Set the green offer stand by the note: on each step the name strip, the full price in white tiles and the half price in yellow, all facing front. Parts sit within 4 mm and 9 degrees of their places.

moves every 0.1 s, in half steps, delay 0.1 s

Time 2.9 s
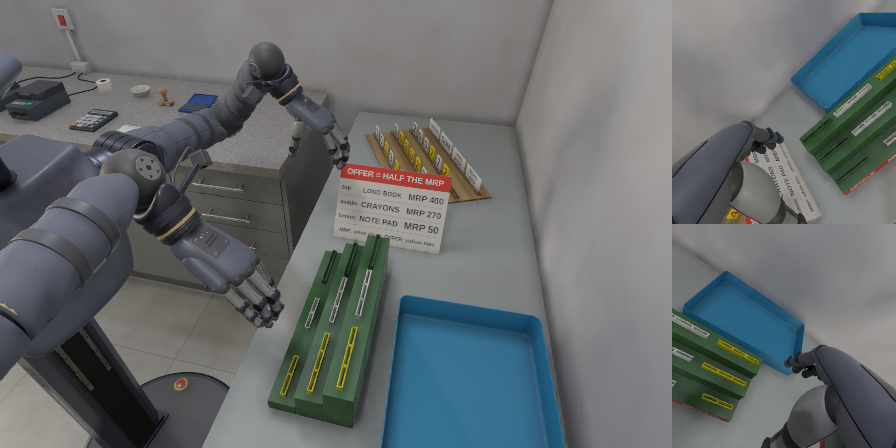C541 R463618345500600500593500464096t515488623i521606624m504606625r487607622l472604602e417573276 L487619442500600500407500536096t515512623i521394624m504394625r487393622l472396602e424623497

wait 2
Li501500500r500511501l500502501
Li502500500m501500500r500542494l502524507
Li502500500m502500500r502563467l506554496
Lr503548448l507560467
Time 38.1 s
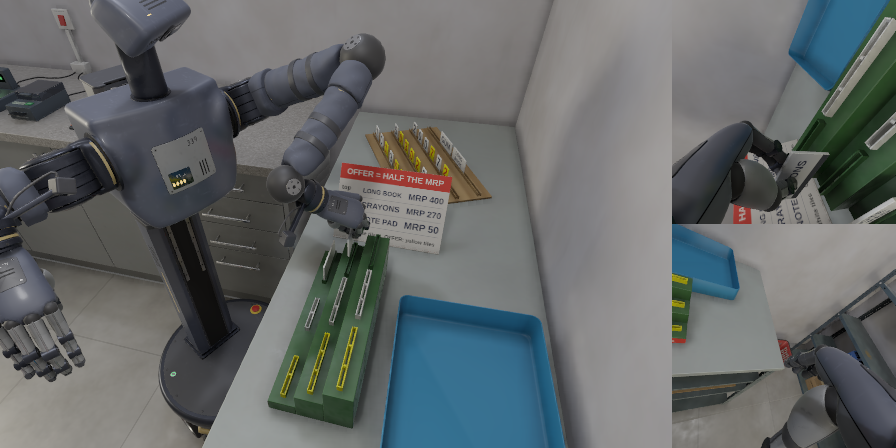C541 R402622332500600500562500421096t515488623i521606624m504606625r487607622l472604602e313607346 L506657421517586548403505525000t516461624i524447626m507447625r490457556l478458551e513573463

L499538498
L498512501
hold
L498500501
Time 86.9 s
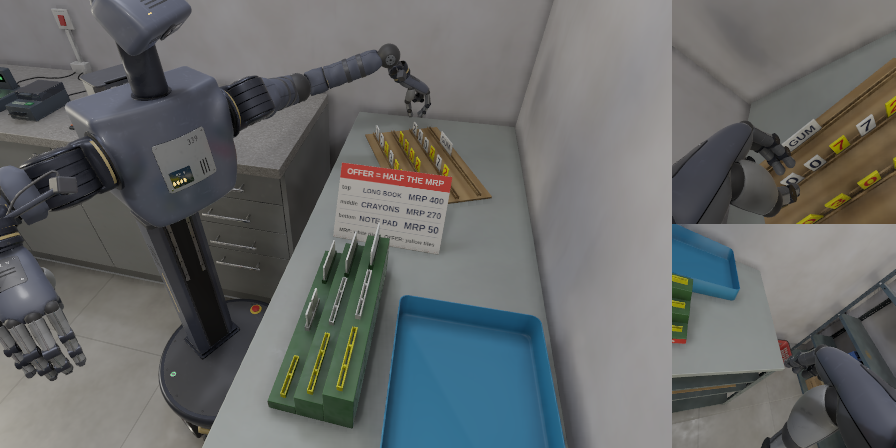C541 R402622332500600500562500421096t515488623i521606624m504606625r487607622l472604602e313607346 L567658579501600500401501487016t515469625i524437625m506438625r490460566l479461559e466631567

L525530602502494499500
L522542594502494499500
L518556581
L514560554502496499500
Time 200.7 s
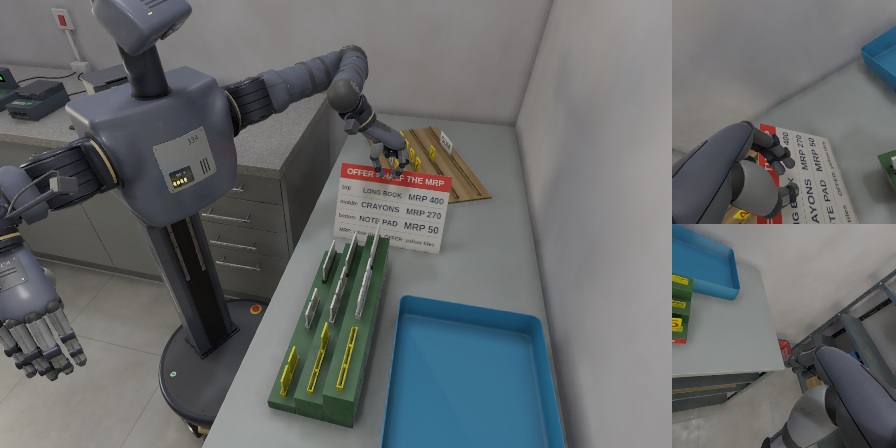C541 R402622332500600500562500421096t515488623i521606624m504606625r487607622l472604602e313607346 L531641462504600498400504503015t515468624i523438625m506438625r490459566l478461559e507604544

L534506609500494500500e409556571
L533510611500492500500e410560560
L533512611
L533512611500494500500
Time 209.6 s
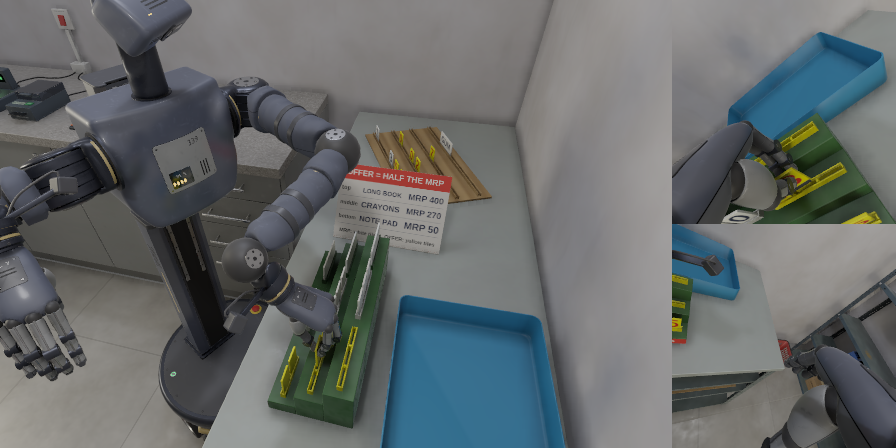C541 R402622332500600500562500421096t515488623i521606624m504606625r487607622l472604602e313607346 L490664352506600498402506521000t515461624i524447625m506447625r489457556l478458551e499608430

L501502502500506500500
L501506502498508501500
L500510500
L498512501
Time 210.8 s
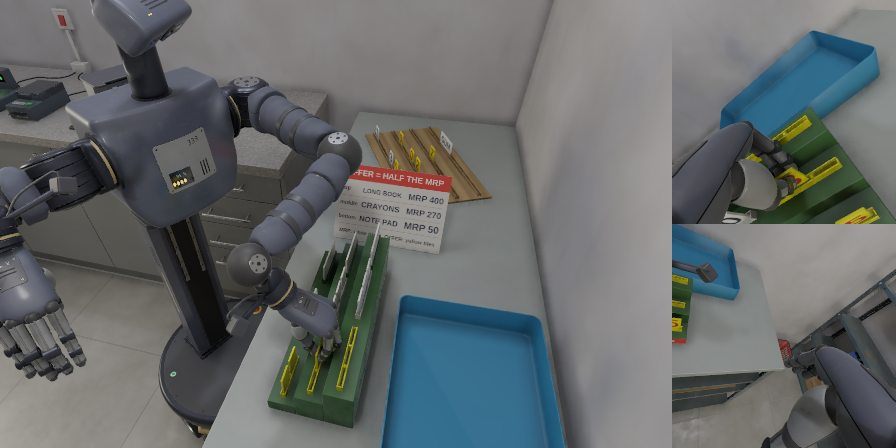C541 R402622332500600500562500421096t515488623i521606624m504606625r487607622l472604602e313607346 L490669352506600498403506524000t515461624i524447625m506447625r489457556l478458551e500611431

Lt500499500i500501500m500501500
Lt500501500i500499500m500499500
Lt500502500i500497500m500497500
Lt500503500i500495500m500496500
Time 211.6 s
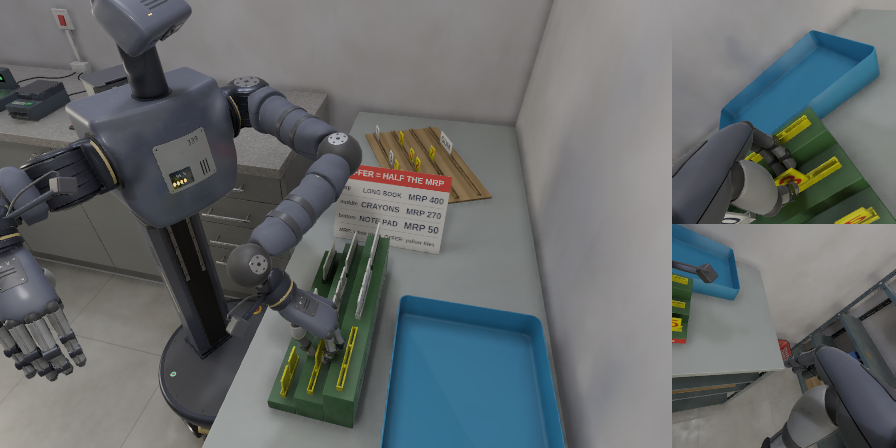C541 R402622332500600500562500421096t515488623i521606624m504606625r487607622l472604602e313607346 L490669352506600498403506524014t515468625i524439626m506439625r490459559l478460553e500611431

L500478500r500500503l500500502
L500450503t500501500r500500502l500500502
L502422509500498500500r500500502
L508404519501496502500r500500502e512444514
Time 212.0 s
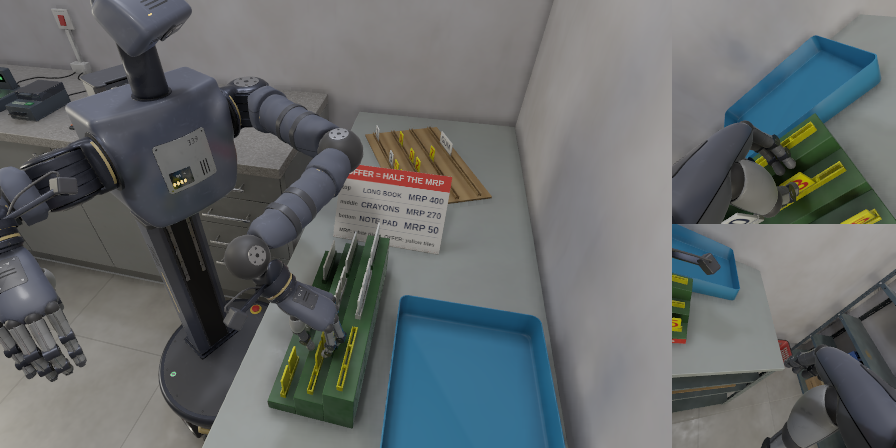C541 R402622332500600500562500421096t515488623i521606624m504606625r487607622l472604602e313607346 L490662353506600498403506524015t515468624i524438626m506438625r490459563l478460557e501609431

L519408541501494502500r500500502l501500501
L528422565500494500500e538446549
L538448586500494500500r500500501e548444570
L543468597501492502500l500501501e547440581
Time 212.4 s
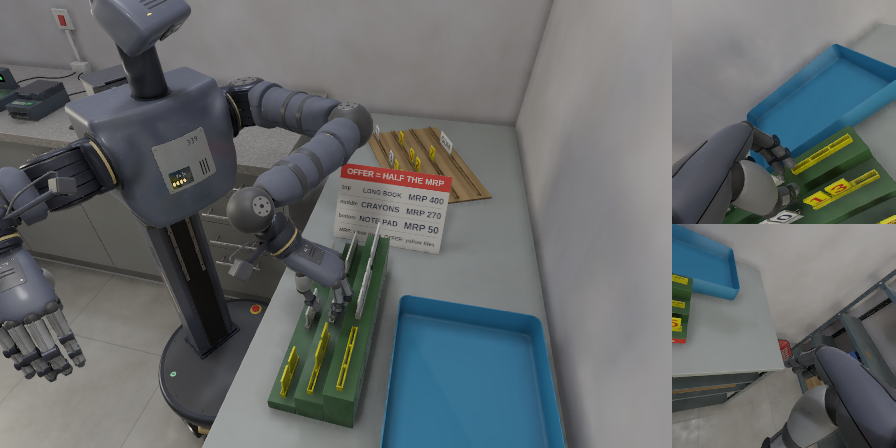C541 R402622332500600500562500421096t515488623i521606624m504606625r487607622l472604602e313607346 L494644363506600497402506521015t515469624i524438626m506438625r490459565l479460558e506598437

L543482605501492502500e543444589
L543486605501494502500e537448594
L543490605503494500500e535464598
L542490606503492500500
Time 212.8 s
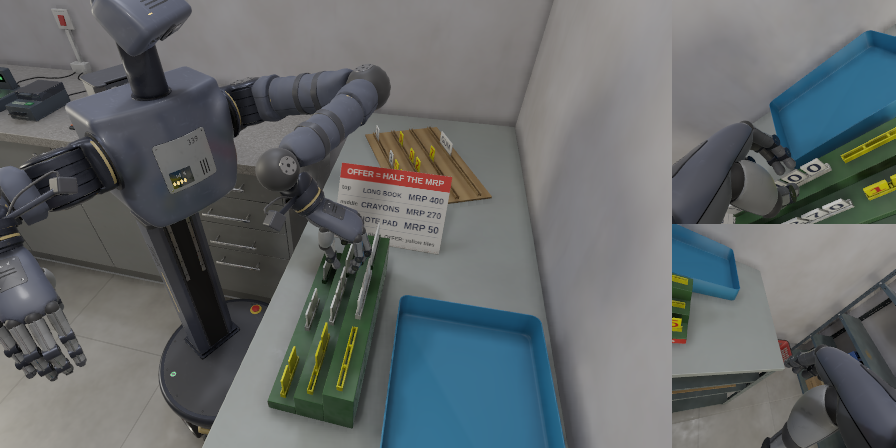C541 R402622332500600500562500421096t515488623i521606624m504606625r487607622l472604602e313607346 L503640384505600498401505516015t515469624i524438626m506438625r490460566l478461559e515586456

L542492606501492502500
L541494604501494502500
L539494606501494502500e516504609
L539496606501494502500e507504611
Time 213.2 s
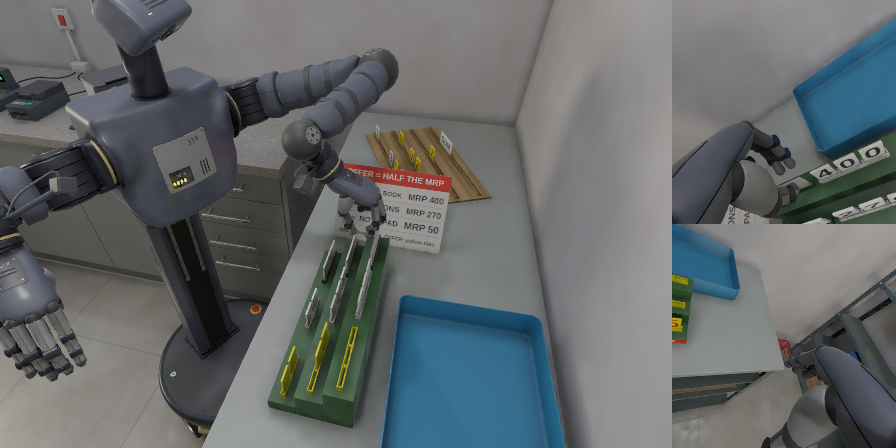C541 R402622332500600500562500421096t515488623i521606624m504606625r487607622l472604602e313607346 L512638407505600498401505511015t515469624i524438626m506438625r490460566l478461559e522585478

L537498607501492502500
L536498605503492500500
L536502605503494500500
L536504605501494502500
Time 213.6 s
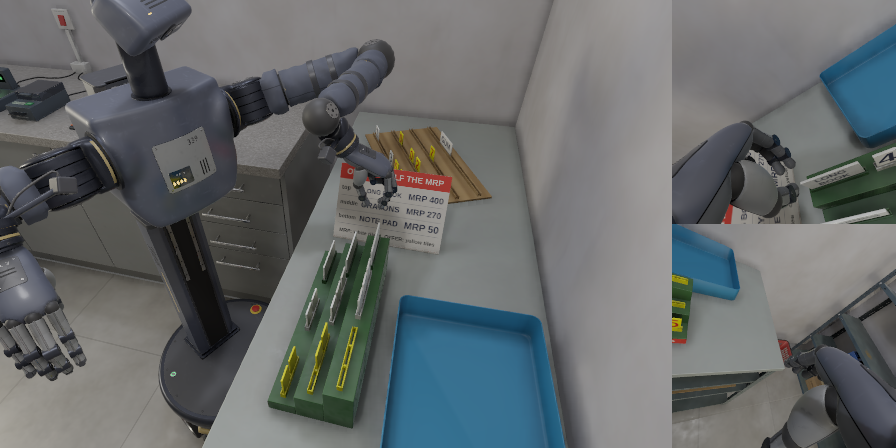C541 R402622332500600500562500421096t515488623i521606624m504606625r487607622l472604602e313607346 L520638429504600499400504506015t515469624i524438626m506438625r490460566l478461559e523587503

L535506607500492500500
L533508608500492500500
L532510606501494502500
L532512606503494500500
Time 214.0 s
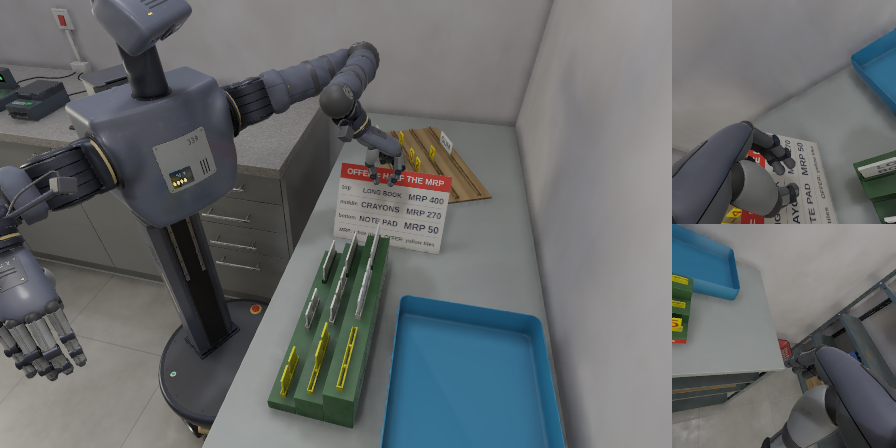C541 R402622332500600500562500421096t515488623i521606624m504606625r487607622l472604602e313607346 L527639452503600499400503501015t515469624i524438626m506438625r490460566l478461559e516596529

L531514605502494499500
L529516606500494500500
L527518607501492502500
L527520607501492502500e407556570
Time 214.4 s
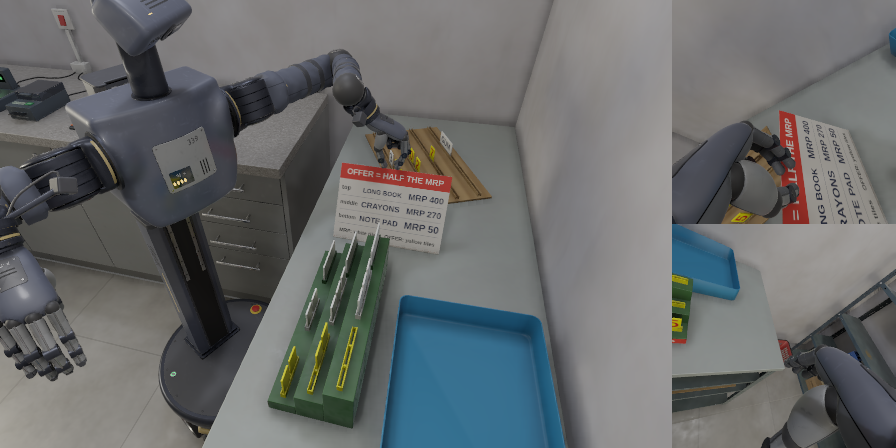C541 R402622332500600500562500421096t515488623i521606624m504606625r487607622l472604602e313607346 L534642475503600499400503497015t515469624i524438626m506438625r490460566l478461559e500608551

L526522606500494500500
L525524604500494500500
L523526606502492499500
L523530606502492499500e412534529
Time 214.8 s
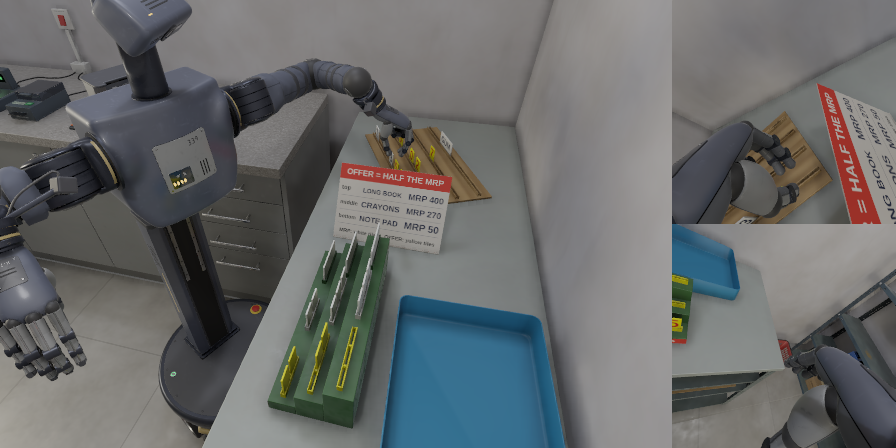C541 R402622332500600500562500421096t515488623i521606624m504606625r487607622l472604602e313607346 L539647497502600500400502492015t515469624i524438626m506438625r490460566l478461559e480618565

L522532604500494500500e419530521
L521532605500494500500e428524514
L519536604500494500500e437518509
L520542601500492500500e444518505
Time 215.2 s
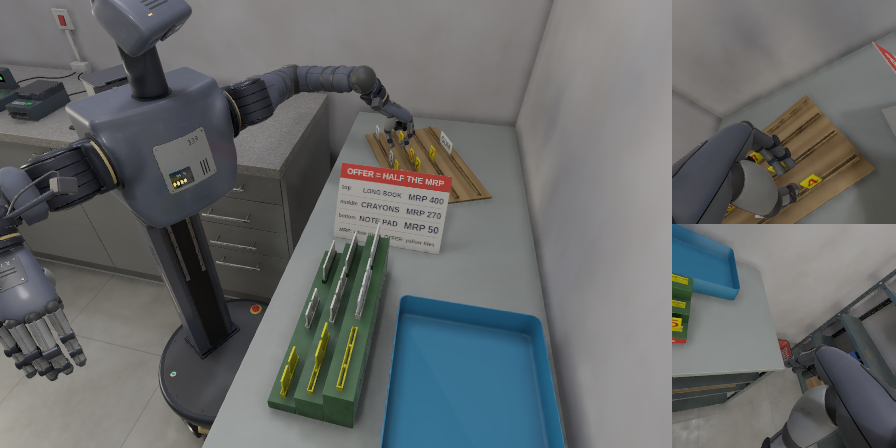C541 R402622332500600500562500421096t515488623i521606624m504606625r487607622l472604602e313607346 L544654520502600500401502487015t515469624i524438626m506438625r490460566l478461559e462625570

L517560585500492500500e454518502
L513578565502494499500e466516500
L509580539503496500500e479514500
L504568517
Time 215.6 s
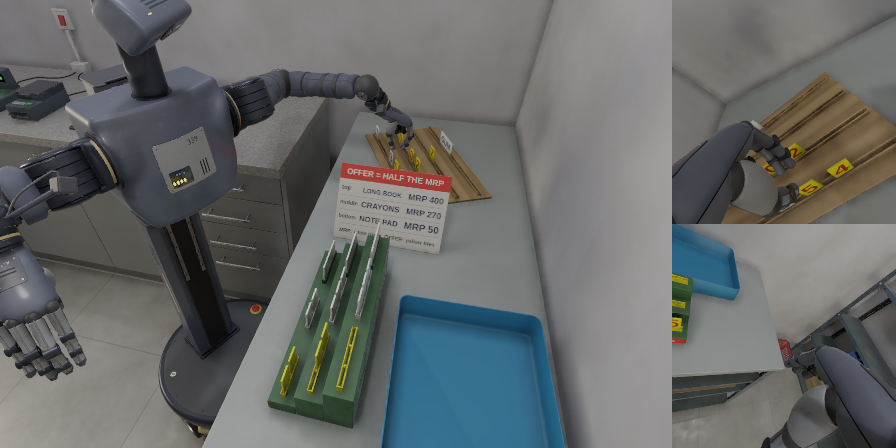C541 R402622332500600500562500421096t515488623i521606624m504606625r487607622l472604602e313607346 L547668537501600500402502482015t515469624i524438626m506438625r490460566l478461559e452628571

L501540504
L500516500
hold
hold
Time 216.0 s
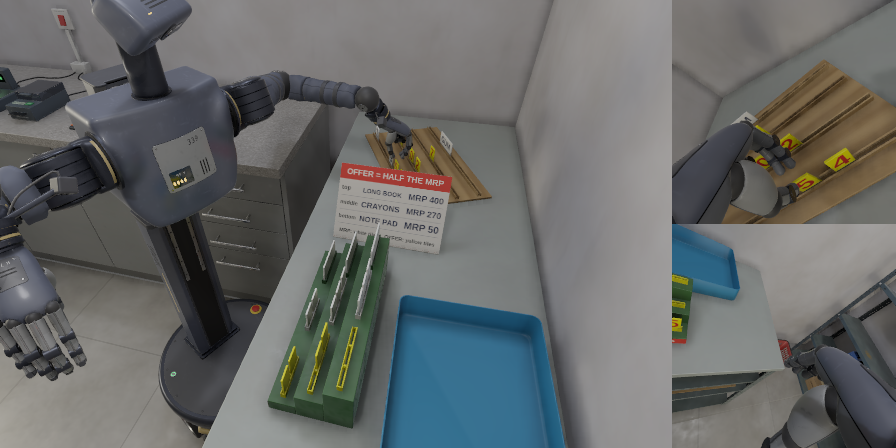C541 R402622332500600500562500421096t515488623i521606624m504606625r487607622l472604602e313607346 L548675538501600501402501482015t515469624i524438626m506438625r490460566l478461559e451630570

hold
hold
L500518500499500498500
L500536500
L501542502
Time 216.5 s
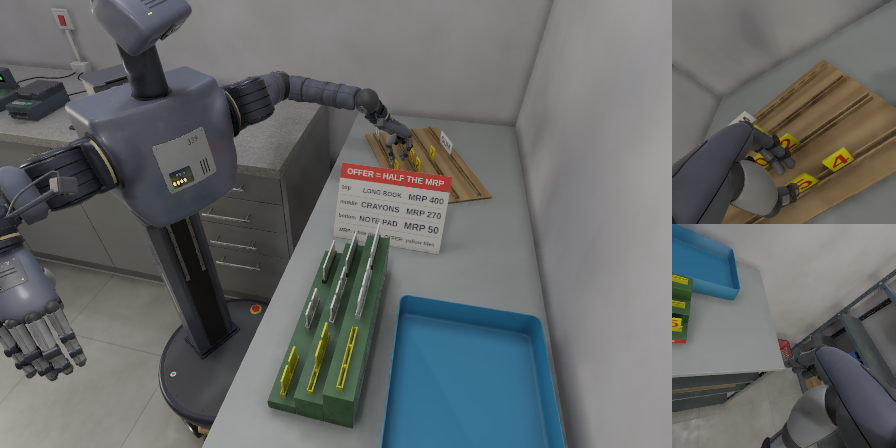C541 R402622332500600500562500421096t515488623i521606624m504606625r487607622l472604602e313607346 L548678538502600501402502482015t515469624i524438626m506438625r490460566l478461559e451630570

L503538500t500495500i500505500m500504500e502514496
L502524499i500506500m500505500
L500512500t500495500i500507500m500505500
Lt500495500i500507500m500505500
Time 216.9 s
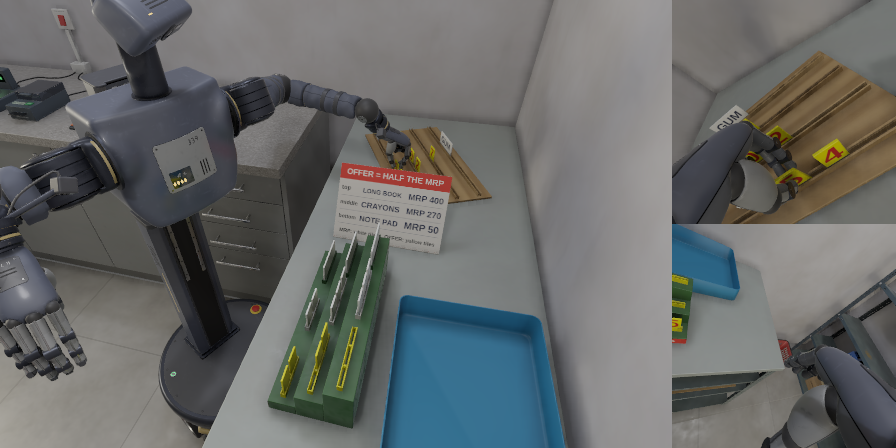C541 R402622332500600500562500421096t515488623i521606624m504606625r487607622l472604602e313607346 L548684538502600500402502482007t515465625i524443626m506442625r490460566l478461559e451632570

Lt500495500i500506499m500505500
Li500503499m500505500
Lt501496498i499504498m500501499
L500496500t501490496i498507498m500502498r500500499l501500499
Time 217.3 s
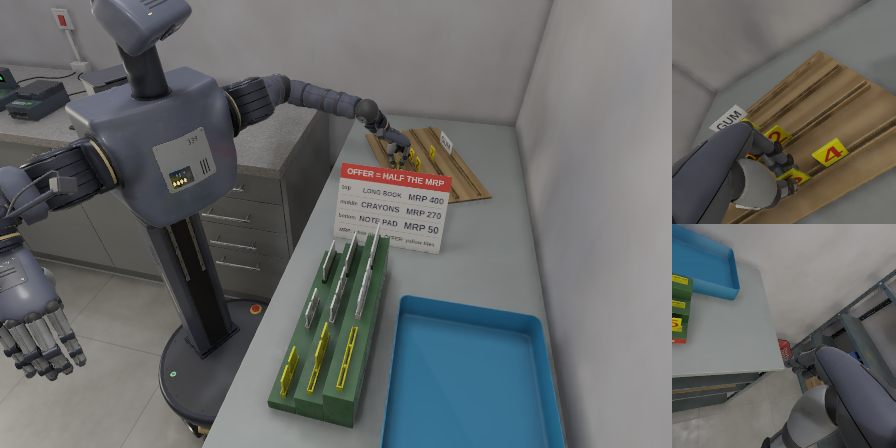C541 R402622332500600500562500421096t515488623i521606624m504606625r487607622l472604602e313607346 L548685538502600500402502482001t515463625i525447626m506446626r490460566l478461559e451632570

L499482498t502485494i498509497m500505497r500500497l501500497
L499462498t502485495i497509497m500506497
L500434497500502500500r500500497l501500497e501486504
L498410494r500500497e505484503
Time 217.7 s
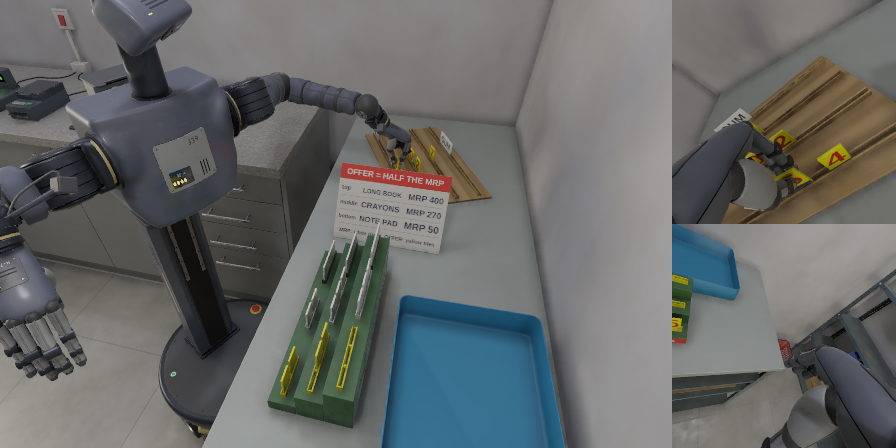C541 R402622332500600500562500421096t515488623i521606624m504606625r487607622l472604602e313607346 L548679538502600500402502482000t515461624i524448626m507446625r490460563l479461557e451631570

L497398487500504500500l501499498e511482504
L496396477500506500500r500500497l500500498e521480503
L494400458500506500500e533480501
L490410441500504500500r500499497l500500498e543482498
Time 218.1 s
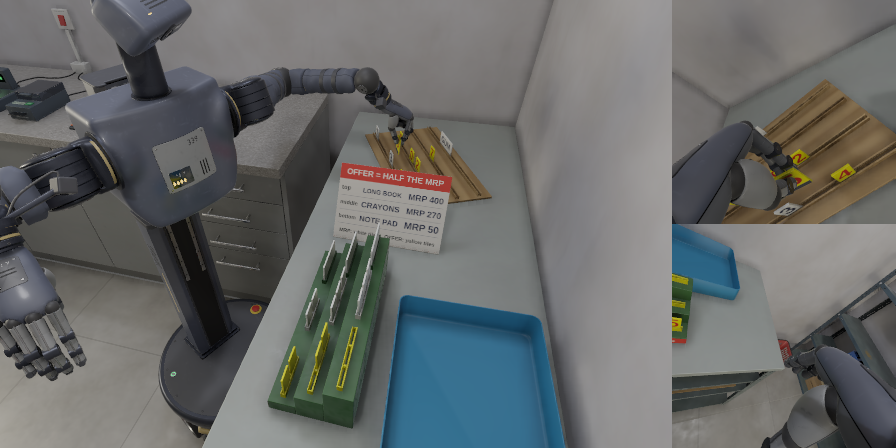C541 R402622332500600500562500421096t515488623i521606624m504606625r487607622l472604602e313607346 L548658534503600500401503485000t515461624i523448626m507446625r490460560l479461554e453627571

L483434420500504500500e550482494
L480454405498506501500e558482491
L479466397500506500500r500499499l500499499e568478488
L478470396500506500500e574472482
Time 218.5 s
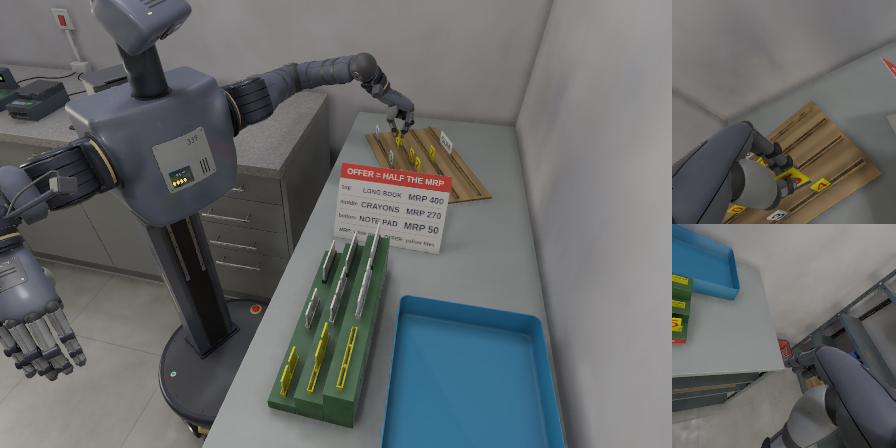C541 R402622332500600500562500421096t515488623i521606624m504606625r487607622l472604602e313607346 L544644516503600500401503489000t515461624i523448626m507446625r490459557l479460552e463623570

L477474394500506500500e582470473
L477474394500506500500r499499499l500499499e587464466
L477476394e595462457
L477476394498506501500
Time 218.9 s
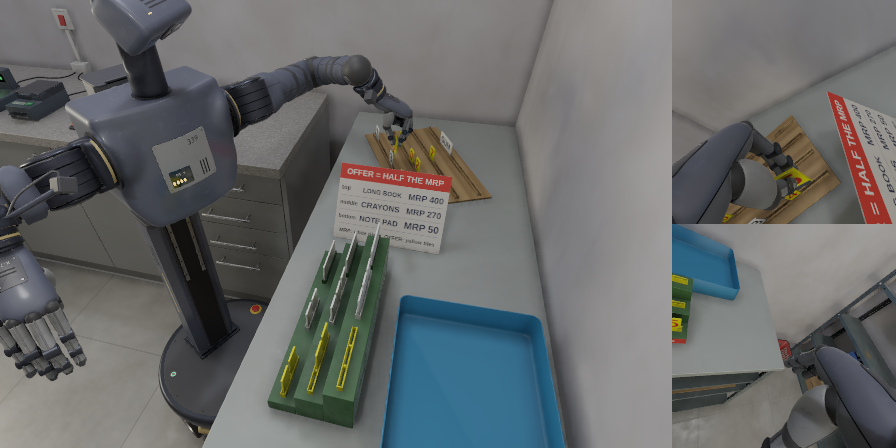C541 R402622332500600500562500421096t515488623i521606624m504606625r487607622l472604602e313607346 L539639494504600500400504493000t515461624i523448626m507446625r490458556l478459551e480617565

L474476394498506501500
L473478393500506500500
L471480394500506500500
L471482394500506500500
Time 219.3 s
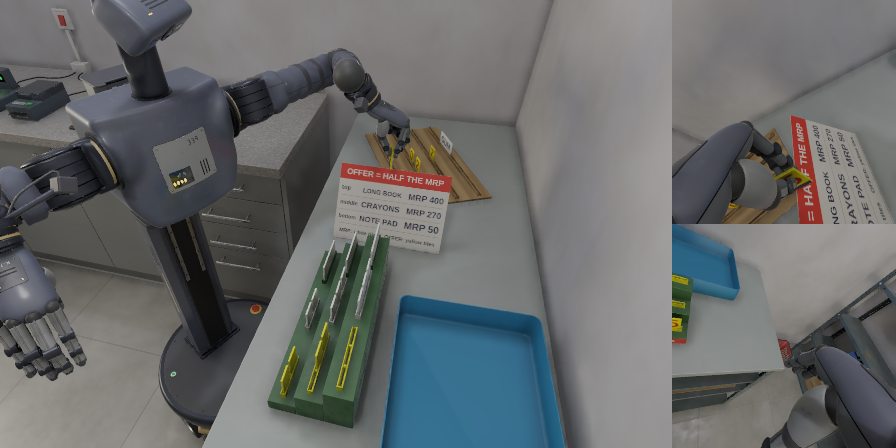C541 R402622332500600500562500421096t515488623i521606624m504606625r487607622l472604602e313607346 L533634471504600500400504497000t515461624i523448626m507446625r490458556l478459551e500607551

L472484395
L471486394500506500500e562448396
L471488394
L468488394499506498500
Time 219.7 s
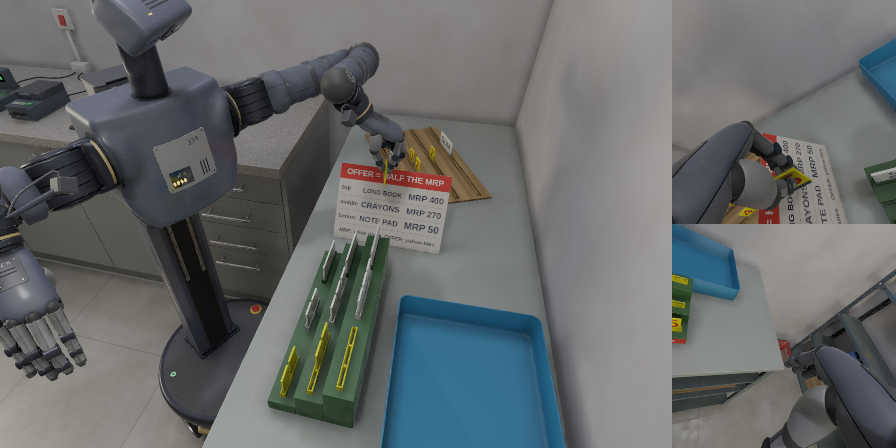C541 R402622332500600500562500421096t515488623i521606624m504606625r487607622l472604602e313607346 L527631449504600500400504500000t515461624i523448626m507446625r490458556l478459551e516597530

L465490393497506500500e528454388
L465492393498506501500e512436390
L467492395500506500500e500434391
L465494396500506500500e491442390
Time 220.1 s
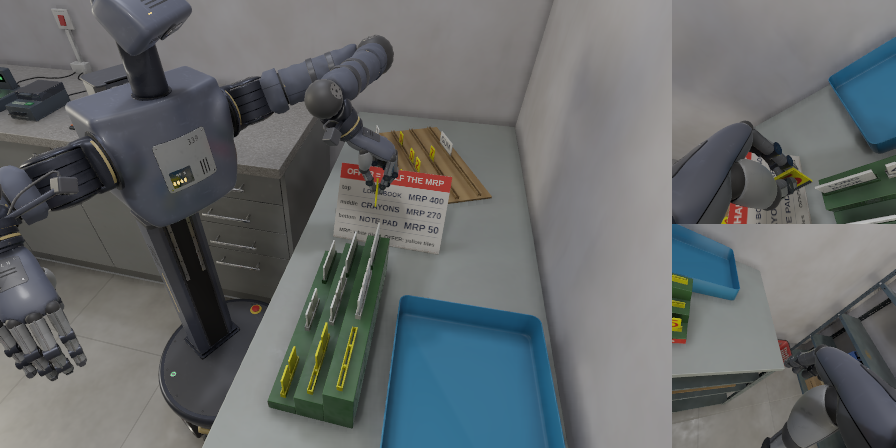C541 R402622332500600500562500421096t515488623i521606624m504606625r487607622l472604602e313607346 L520629426504600500400504504000t515461624i523448626m507446625r490458556l478459551e522585505

L465498396499506498500e484450394
L465500396499506498500e481466393
L462502396499506498500e478484393
L461504397e475494396
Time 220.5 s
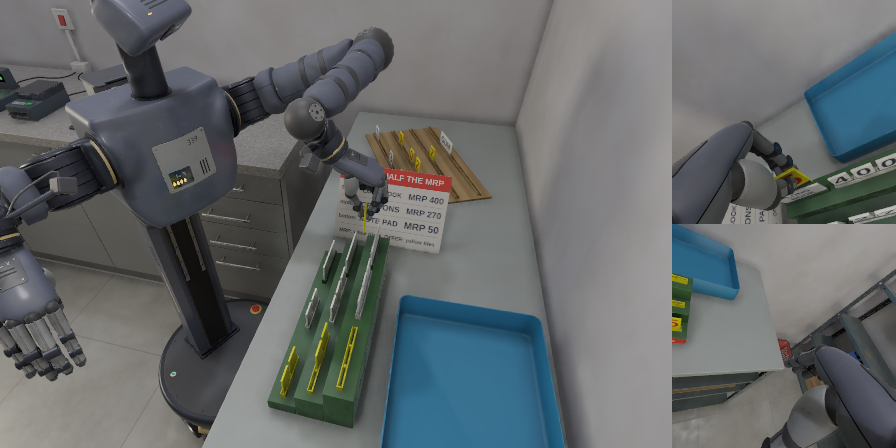C541 R402622332500600500562500421096t515488623i521606624m504606625r487607622l472604602e313607346 L512629403505600500400505508000t515461624i523448626m507446625r490458556l478459551e519575482

L461506397497506500500e471500399
L461508397498506501500e466504403
L459510398500506500500e459506404
L458512400499506498500
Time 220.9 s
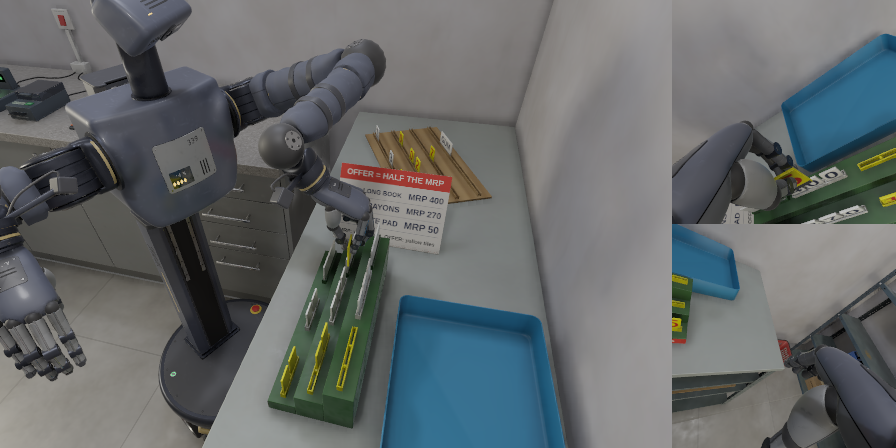C541 R402622332500600500562500421096t515488623i521606624m504606625r487607622l472604602e313607346 L504630381504600500401504512000t515461624i523448626m507446625r490458556l478459551e513574460

L458514400499506498500
L458516400499506498500
L459522401499506498500
L460532406497506500500e449562420
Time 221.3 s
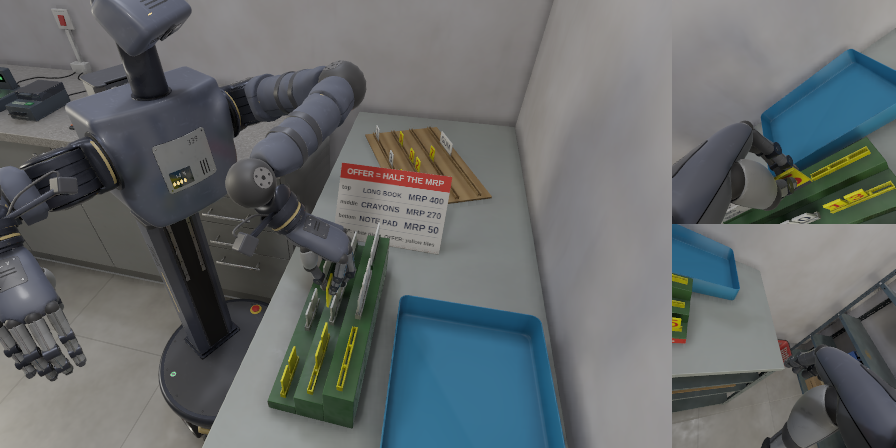C541 R402622332500600500562500421096t515488623i521606624m504606625r487607622l472604602e313607346 L494633360505600500401505516000t515461624i523448626m507446625r490458556l478459551e502578440

L469556422497506500500i499508497m499506497r500499500e463586434
L477582441499506498500e472592451
L488598463e482594466
L493602480499504498500e493588485
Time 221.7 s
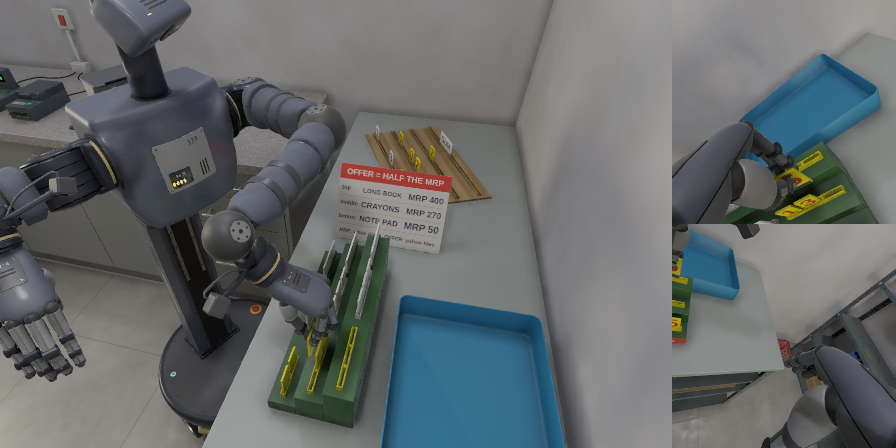C541 R402622332500600500562500421096t515488623i521606624m504606625r487607622l472604602e313607346 L487647344505600499402505520000t515461624i525448626m506446625r490457556l478459551e492593426

Re500500500 L498590491497504500500i498506498e498572494
L500568497e500560497
L500534500e501536502
L500514503
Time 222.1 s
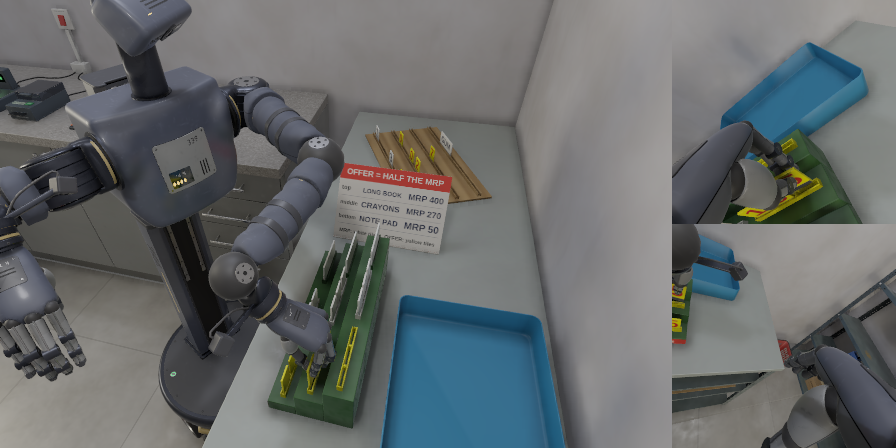C541 R402622332500600500562500421096t515488623i521606624m504606625r487607622l472604602e313607346 L487664342505600499403506522000t515461624i525447626m506446625r490457556l478459551e491609423

hold
hold
hold
L503502503496496498500
L501504504490494498500
